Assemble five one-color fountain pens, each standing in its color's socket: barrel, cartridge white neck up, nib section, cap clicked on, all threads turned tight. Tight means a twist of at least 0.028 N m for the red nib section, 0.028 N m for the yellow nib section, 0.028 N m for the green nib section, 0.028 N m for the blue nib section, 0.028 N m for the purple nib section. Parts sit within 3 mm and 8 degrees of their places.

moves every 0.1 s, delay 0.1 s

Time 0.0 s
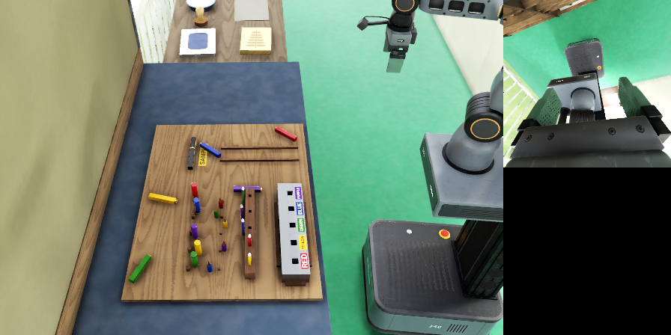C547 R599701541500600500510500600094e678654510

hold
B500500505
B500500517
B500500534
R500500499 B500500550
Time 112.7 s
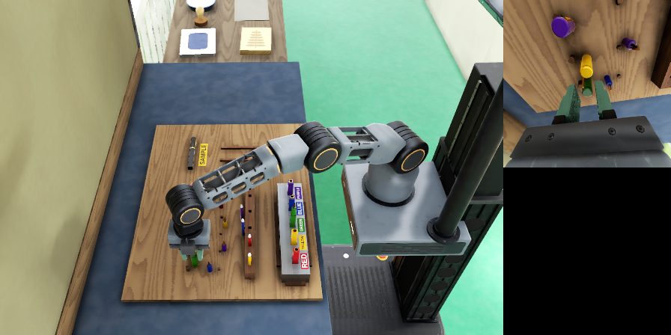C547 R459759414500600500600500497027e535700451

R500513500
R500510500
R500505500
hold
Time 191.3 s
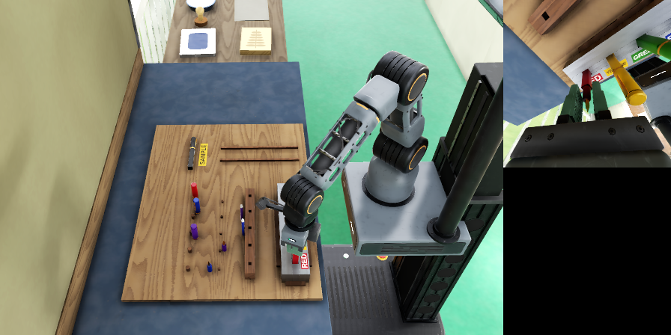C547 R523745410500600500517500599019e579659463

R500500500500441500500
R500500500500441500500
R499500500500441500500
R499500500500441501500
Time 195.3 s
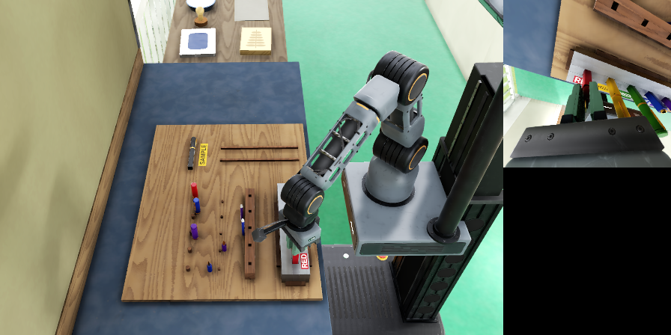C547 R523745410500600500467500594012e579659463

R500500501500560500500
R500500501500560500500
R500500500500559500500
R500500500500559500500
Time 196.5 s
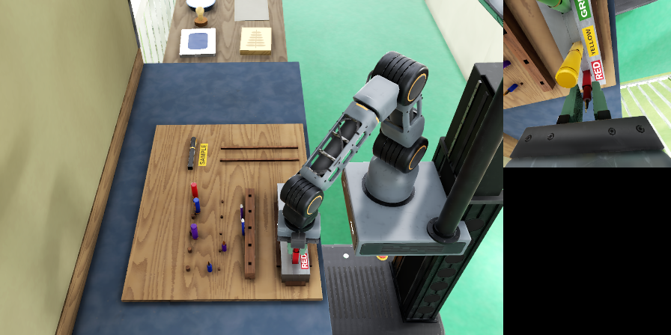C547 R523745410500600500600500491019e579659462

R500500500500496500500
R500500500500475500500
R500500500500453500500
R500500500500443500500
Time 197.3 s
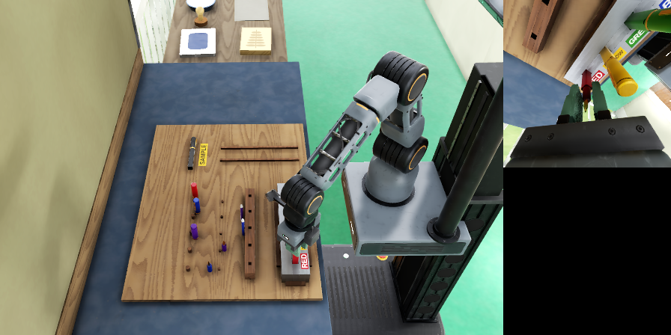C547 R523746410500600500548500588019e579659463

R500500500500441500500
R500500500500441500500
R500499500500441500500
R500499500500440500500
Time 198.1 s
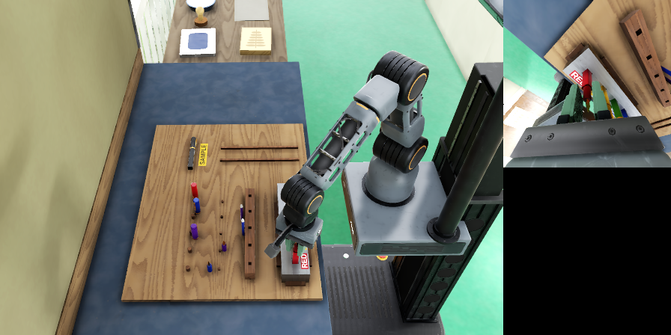C547 R523745410500600500404500528019e579659463

R500500500500441500500
R500500500500440501500
R500500500500440500500
R500500500500441500500
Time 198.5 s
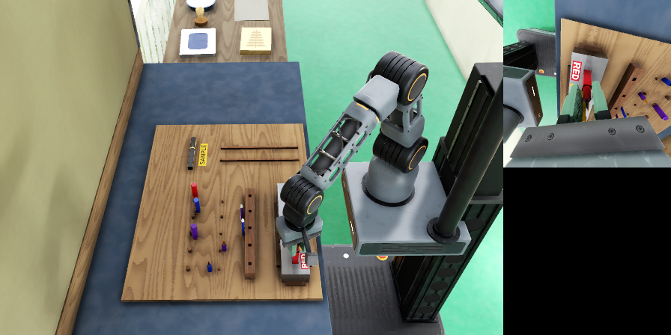C547 R523746409500600500418500442019e579659463

R500500500500441500500
R500500500500440500500
R500500500500445500490
R500500501500466500500
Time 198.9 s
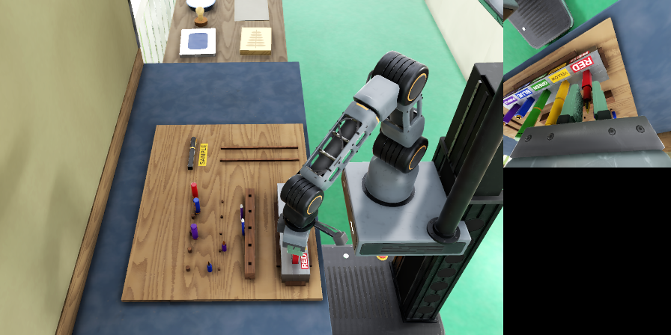C547 R523746409500600500493500400019e579659462

R500500501500487500500
hold
hold
hold
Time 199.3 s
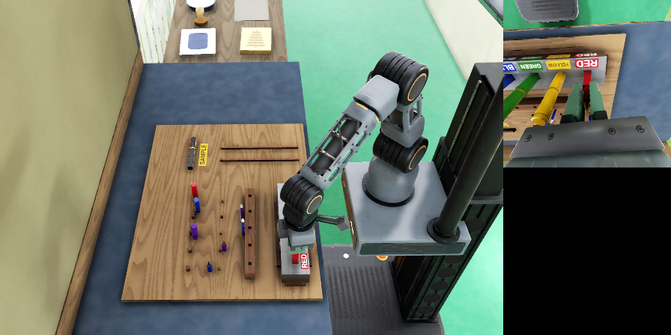C547 R523746410500600500514500401012e579659463

hold
R500500500500501500496
hold
hold
R500500500500524500500
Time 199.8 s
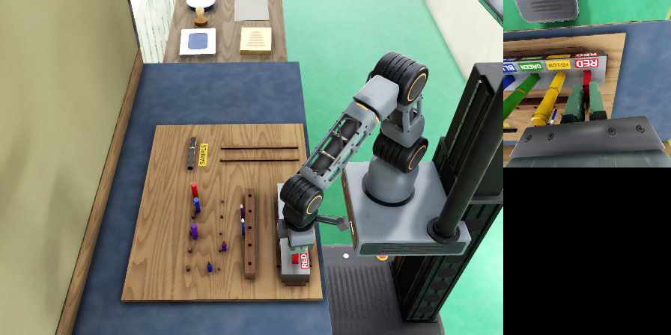C547 R523746410500600500513500401012e579659463

R500500500500548500500
R500500500500557500500
R500500500500558500500
R500500500500558500500
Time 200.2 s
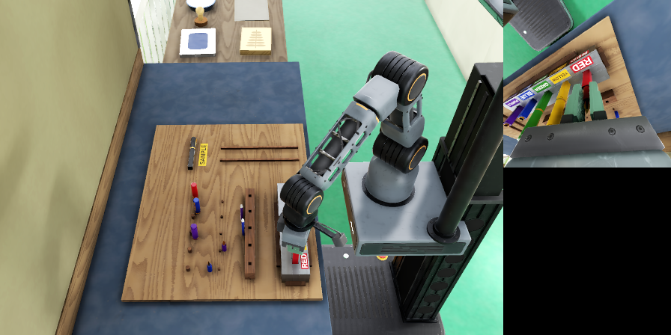C547 R523746410500600500448500415011e579659463

R500500500500558501500
R500500500500558501500
R500500500500558500500
R499500500500558500500
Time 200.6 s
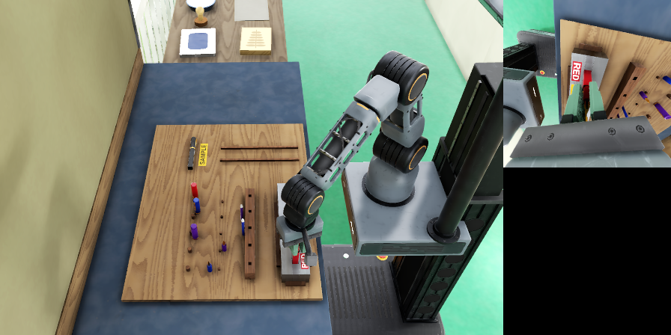C547 R523746410499600500401499486011e579659463

R499500500500558500500
R500500500500558500500
R500500501500558500500
R500500501500558500500
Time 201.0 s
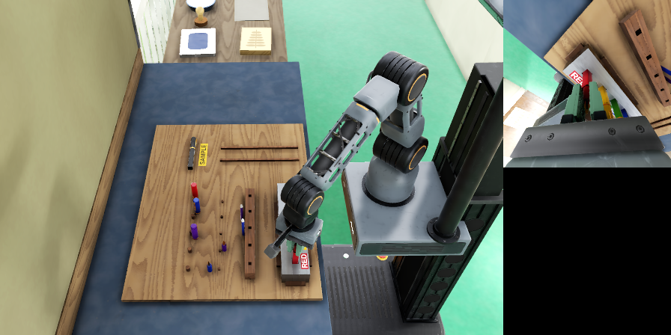C547 R523746409500600500426499567011e579659462

R500500501500558500500
R500500500500558500500
R500500500500558500500
R500500500500558500500
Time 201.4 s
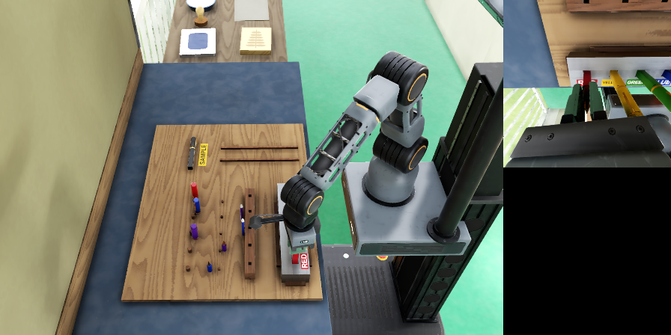C547 R523746410500600500504500600011e579659462

R500500501500558500500
R500500501500558500500
R500500501500558499500
R501500500500558499500
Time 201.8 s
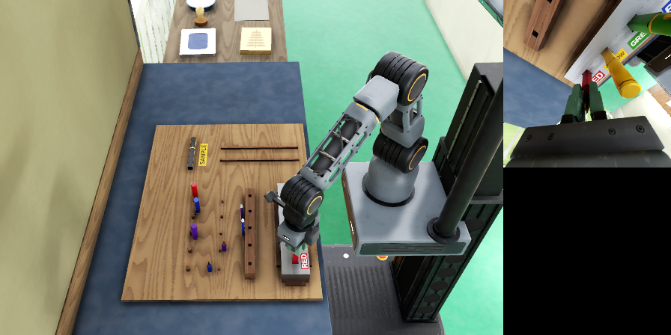C547 R523746410500600500579500561011e578659462

R501500500500559500500
R500500500500559500504
R500500501500554500515
R500500500500534500500
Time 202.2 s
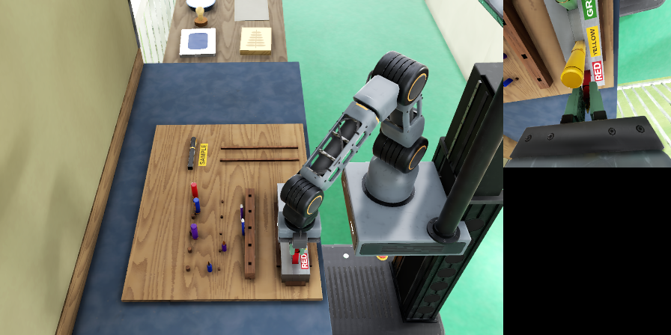C547 R523746410500600500598500479012e579659463

R500500500500513500500
R500500500
hold
hold
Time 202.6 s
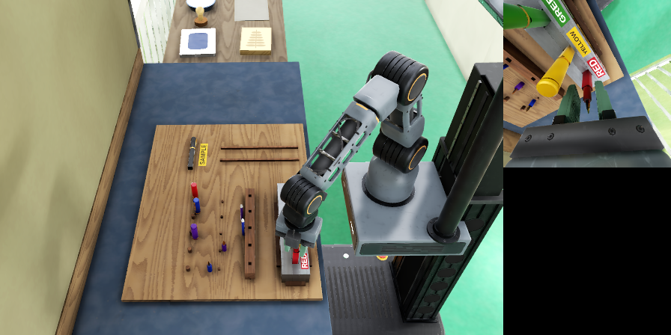C547 R523746410500600500592500460027e579659463

R500487500
R500474500
R500469501
R497472502
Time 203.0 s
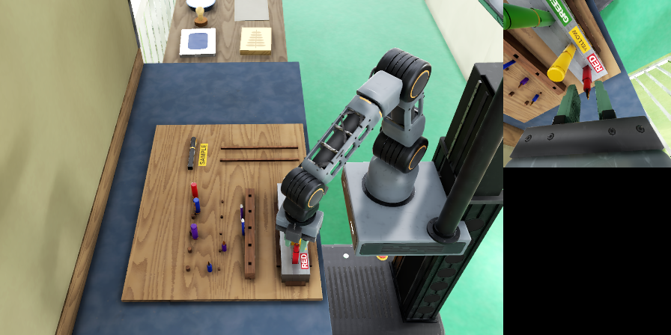C547 R523737410500600500592500460027e581657465

R487481511501498499500
R475491523501496499500
R464499532500492500500
R459502536500487500500
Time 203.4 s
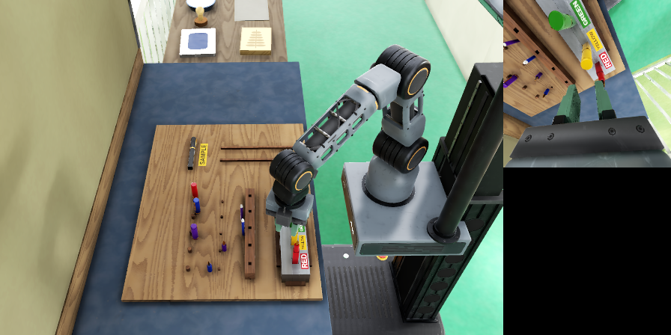C547 R513732419501600500594499466027e579658467

R458503537500485500500
R458505537500484500500
R458506538500484501500
R458507538501484501500
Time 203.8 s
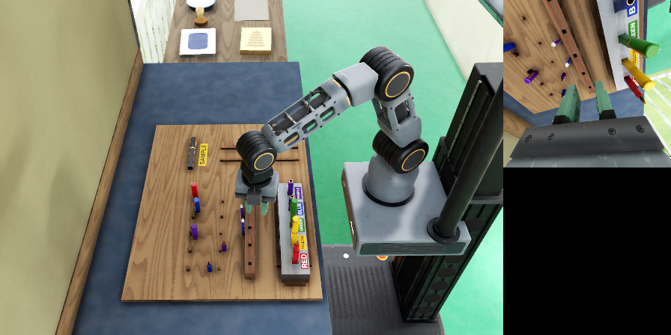C547 R495734435501600500599499489027e569660469

R458509538501484501500
R457510537500484500500
R458511537500484500500
R458513537501484501500
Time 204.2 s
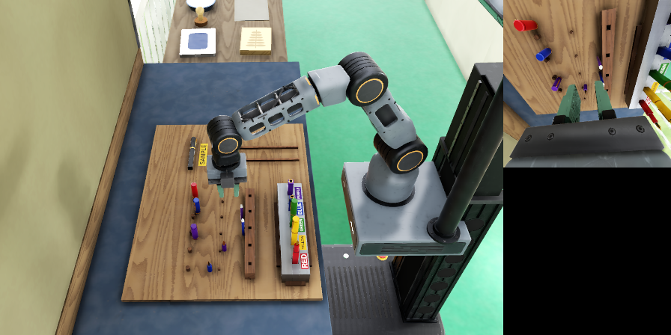C547 R476738452501600500599499513027e556667472

R459516536501484501500
R460519535500485501500
R463524532500487501500
R469527526500491501500
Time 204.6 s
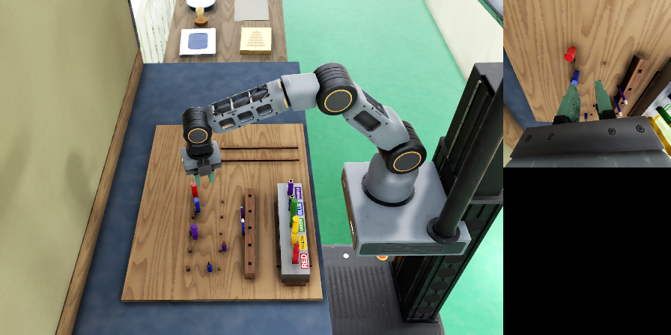C547 R460746467500600500594499535027e542678476

R481525516500495500500
R491520507
R497511501
hold
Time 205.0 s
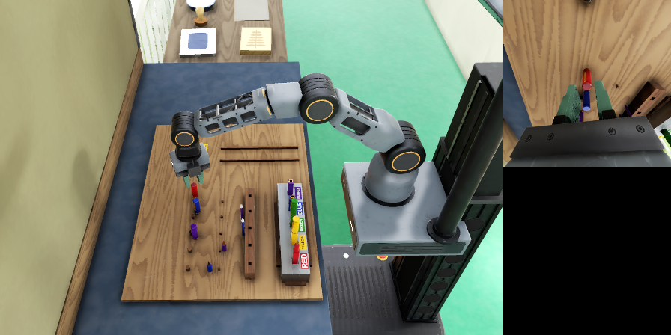C547 R454755472501600500592499539027e537685478

hold
R500500500
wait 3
R501510500
R501519501500499501500
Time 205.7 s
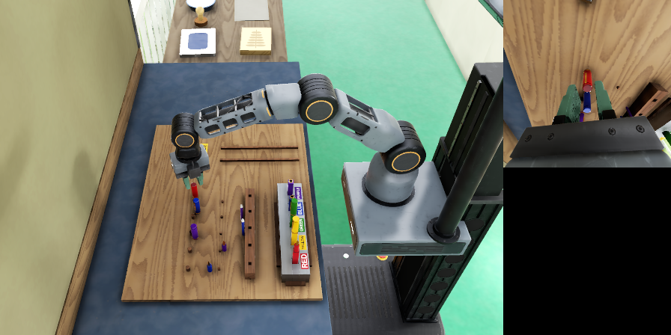C547 R454755472500600500592500539027e536685478

R500520501
R500515500500500500500
R500509500
hold
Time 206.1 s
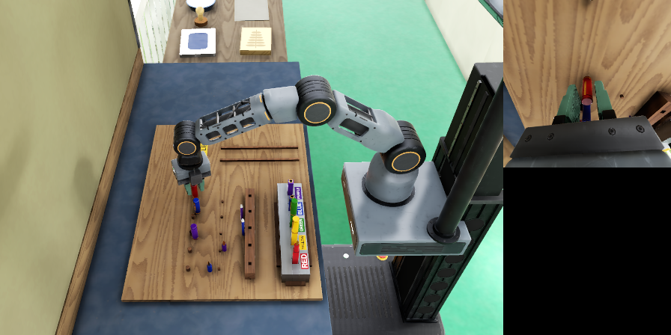C547 R454763472500600500592500539027e535687477

hold
R500499500500500500473
hold
hold
hold
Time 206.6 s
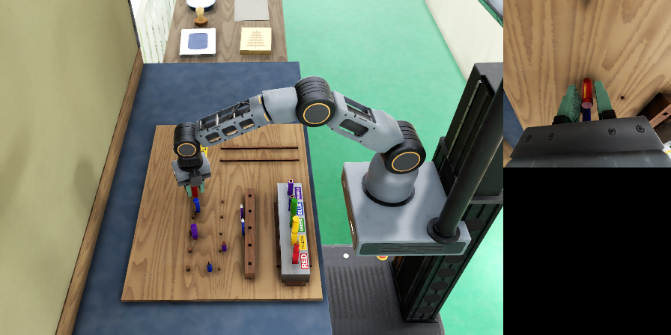C547 R454763472500600500592500539026e535687478

hold
hold
hold
hold
R504488497
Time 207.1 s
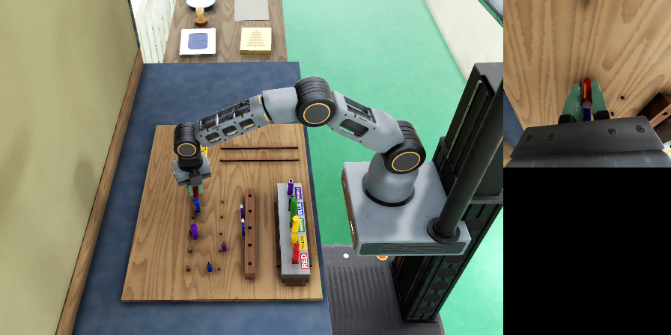C547 R454763472500600500592500539016e535687478

R509476492500498500500
R519468483500494500500
R528468475500490500500
R534470470500487500500
